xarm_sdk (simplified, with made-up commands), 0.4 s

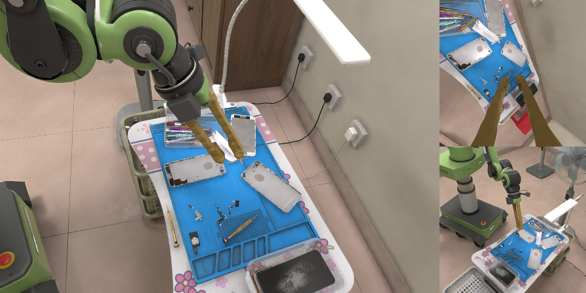R 754 -357 191, 38 -28 -88, 76 -45 47, 18. Camera 538 -599 620, 39 47 -79, 84 -54 9
arm.set_servo_cartesian([753.8, -356.8, 190.7, 151.6, 2.6, 58.2])
arm.set_gripper_position(162)

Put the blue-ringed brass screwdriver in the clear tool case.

arm.set_servo_cartesian([756.3, -382.0, 157.8, 156.3, -9.4, 45.9])
